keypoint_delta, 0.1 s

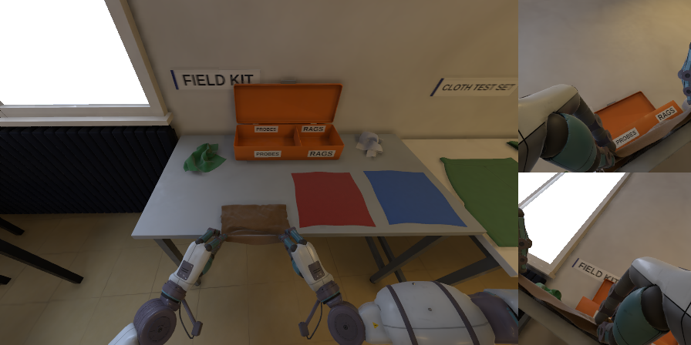R 87 598 279, -36 51 78, -22 -86 46, 0, tips 20 52 151, 29 67 154, 6 66 153. L -129 593 280, 37 50 78, -21 87 -45, 0, tips 21 -51 154, 31 -66 156, 5 -60 154. Base. Head 0 45. Camera 1446, 0 71 71, 100 0 0

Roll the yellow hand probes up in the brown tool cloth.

R499501494t504516494i499487495m500496498 L501501494499500500499500500t501485495i498511496m500502499 B500500500
